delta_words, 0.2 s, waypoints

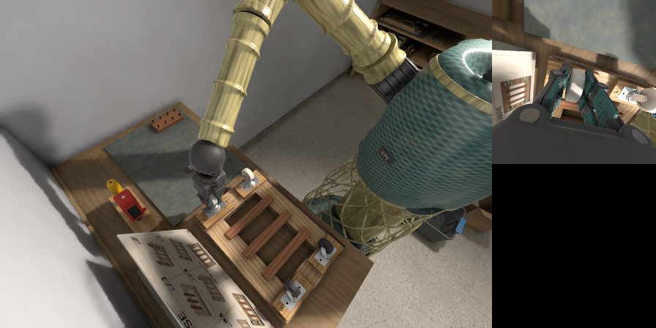R -61 683 337, -1 100 0, 71 1 70, 26. Base. Camera 1652, 6 81 58, 100 -8 0

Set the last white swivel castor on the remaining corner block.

R down 8 tipaway 0 close 26 B500500500
